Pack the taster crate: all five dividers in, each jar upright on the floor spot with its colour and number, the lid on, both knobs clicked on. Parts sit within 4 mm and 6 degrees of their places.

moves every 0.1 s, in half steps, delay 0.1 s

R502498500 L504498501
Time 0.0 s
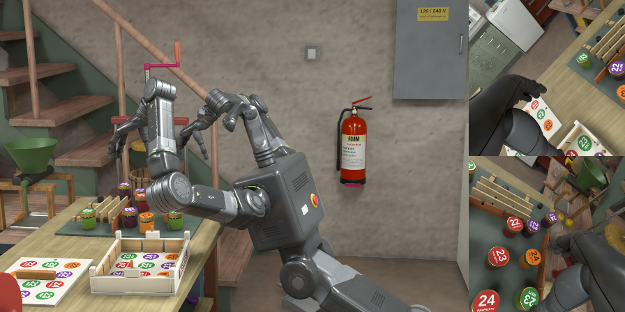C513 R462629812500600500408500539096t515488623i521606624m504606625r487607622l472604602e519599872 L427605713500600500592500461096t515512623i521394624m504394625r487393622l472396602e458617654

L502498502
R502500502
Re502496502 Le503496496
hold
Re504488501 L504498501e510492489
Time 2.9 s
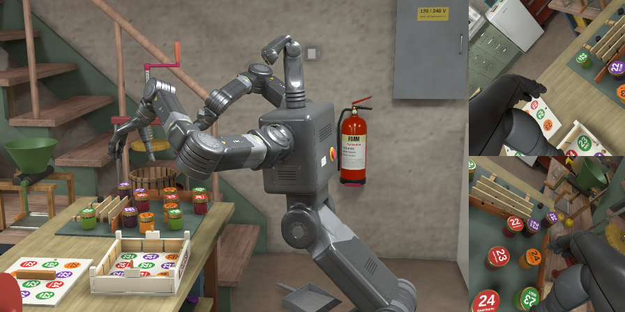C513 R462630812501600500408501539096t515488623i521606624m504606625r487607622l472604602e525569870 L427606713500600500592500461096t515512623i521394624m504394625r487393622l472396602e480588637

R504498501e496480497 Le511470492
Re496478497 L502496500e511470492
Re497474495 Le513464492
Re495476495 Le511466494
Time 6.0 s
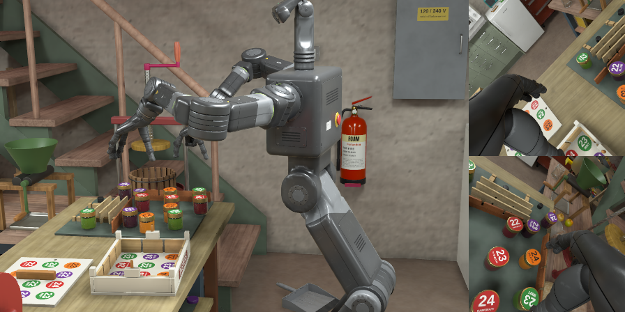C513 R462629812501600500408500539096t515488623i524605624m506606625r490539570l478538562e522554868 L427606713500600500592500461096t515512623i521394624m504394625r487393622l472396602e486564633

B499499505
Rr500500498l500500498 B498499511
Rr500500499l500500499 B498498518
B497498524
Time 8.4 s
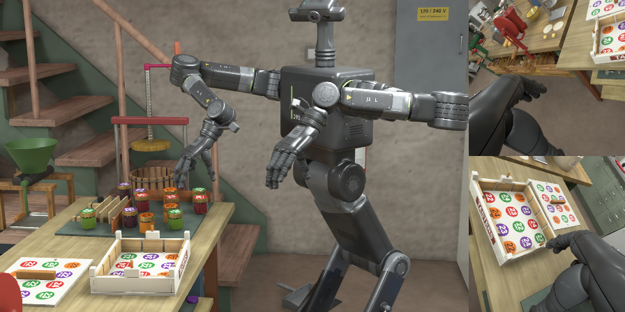C513 R473629724500600500418500443096t515488623i524605624m506606625r490540567l479539559e459554807 L538605641500600500582500557096t515512623i521394624m504394625r487393622l472396602e633564645

B489491582
B489491580
B489491578
B490491575
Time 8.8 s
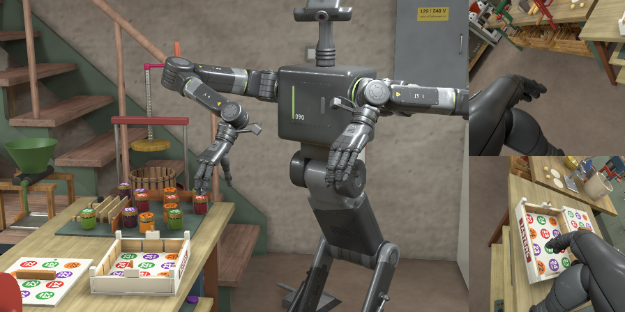C513 R489629707500600501434501425096t515488623i524605624m506606625r490540567l479539559e455554784 L572606642500600500566500575096t515512623i521394624m504394625r487393622l472396602e663564670

B491492570
B491493566
B491493562
B492494559
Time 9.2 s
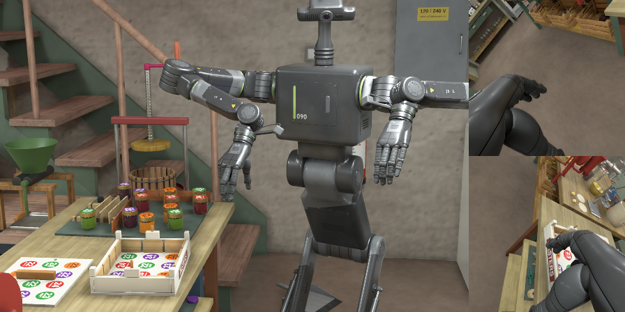C513 R505629696500600501451500413096t515488623i524605624m506606625r490540567l479539559e455554763 L600605651500600500549500587096t515512623i521394624m504394625r487393622l472396602e684564698

B493494555
B493495549
B494495543
B495496538
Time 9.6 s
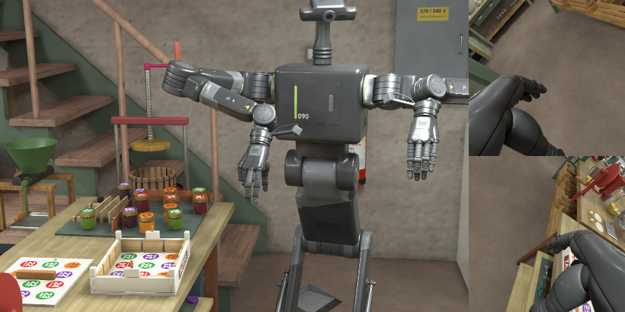C513 R519629690500600501466500406096t515488623i524605624m506606625r490540567l479539559e459554748 L620606661500600500534500594096t515512623i521394624m504394625r487393622l472396602e695564722

B495496532
B496497526
B497498520
B498499514
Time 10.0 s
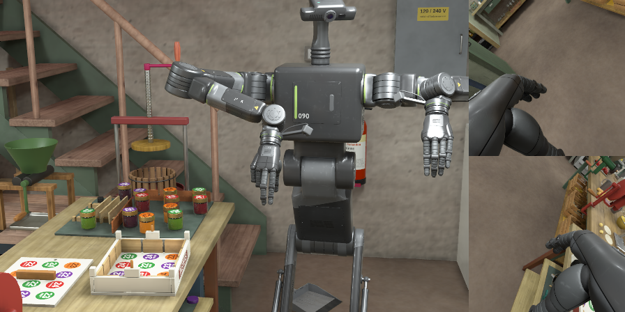C513 R527629688500600500475500403096t515488623i524605624m506606625r490540567l479539559e463554739 L630605668500600500525500597096t515512623i521394624m504394625r487393622l472396602e700564737

B499499508
hold
hold
hold
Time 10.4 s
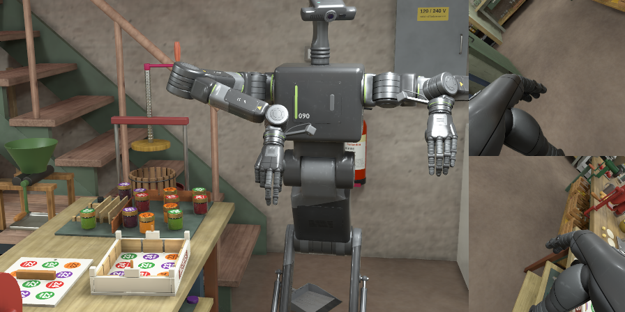C513 R529629687500600500477500403096t515488623i524605624m506606625r490540567l479539559e464554737 L633606669500600500523500597096t515512623i521394624m504394625r487393622l472396602e701564741

hold
hold
Re494518501
Re485550504
Re479580505
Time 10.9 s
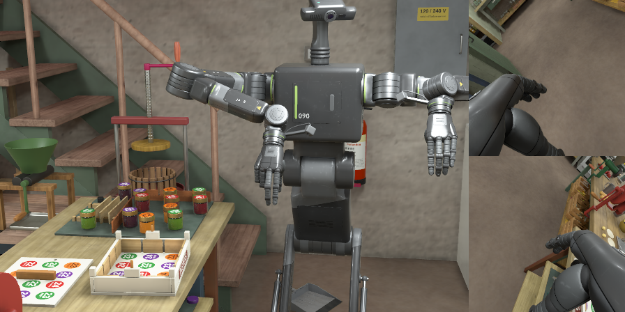C513 R529629687500600500477500403096t515488623i524605624m506606625r490540567l479539559e463555737 L632605669500600500523500597096t515512623i521394624m504394625r487393622l472396602e701564741

Re482594509
Re488592510
Re496592512
Re502592512
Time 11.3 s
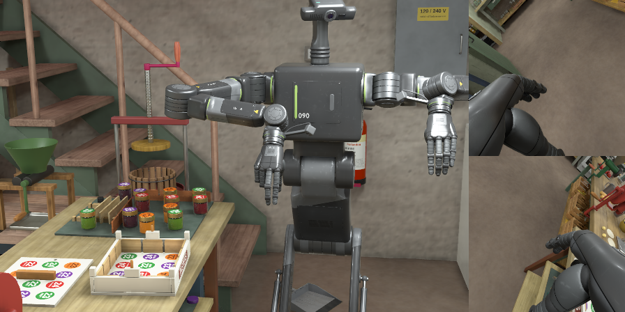C513 R528629687500600501477501403096t515488623i524605624m506606625r490540567l479539559e460572739 L632605669500600500523500597096t515512623i521394624m504394625r487393622l472396602e701564741

Re508590513
Re514590514
Re522590516
Re528588516
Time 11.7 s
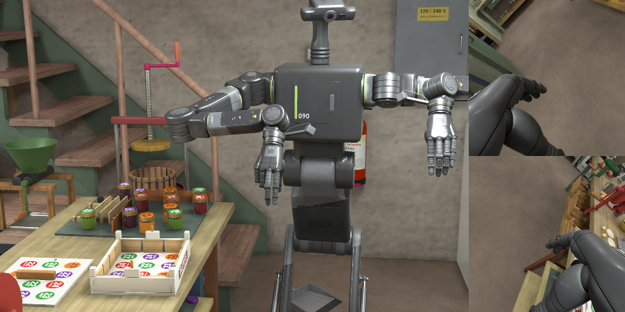C513 R529629687500600501477501403096t515488623i524605624m506606625r490540567l479539559e461590741 L633606669500600500523500597096t515512623i521394624m504394625r487393622l472396602e701565741

Re536586518
Re542584517
Re548580518
Re554578519
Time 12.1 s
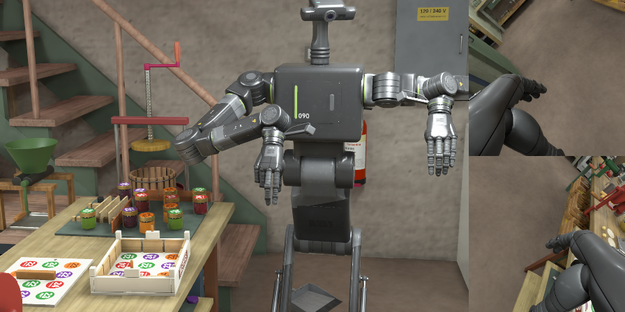C513 R528629687500600501477501403096t515488623i524605624m506606625r490540567l479539559e468608745 L632605669500600500523500597096t515512623i521394624m504394625r487393622l472396602e701564741

Re562574520
Re568570521
Re554550517
hold
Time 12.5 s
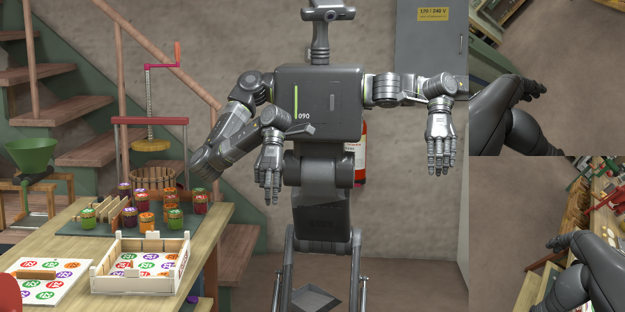C513 R529629687500600501477501403096t515488623i524605624m506606625r490540567l479539559e480623749 L632605669500600500523500597096t515512623i521394624m504394625r487393622l472396602e701564741

hold
hold
R481498505t500502501i500495501m500498500 L491498505500504500500
R460498512t500507501i500489501m500492500 L487498508500508500500
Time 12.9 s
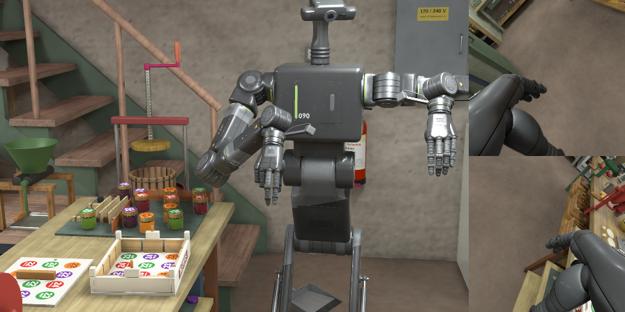C513 R528629687500600500477500403096t515488623i524605624m506606625r490540567l479539559e483626750 L632606669500600500523500597096t515512623i521394624m504394625r487393622l472396602e701564741

R432500520500498500500t500511501i500486501m500488500 L480500511500510500500
R411500527500496500500t500512501i500488500m500488500 L477500515500512500500
R389498535500494500500t500513500i500489500m500488500 L473500516500514500500
R376498543500490500500t500512500i500489500m500488500 L473500516500516500500
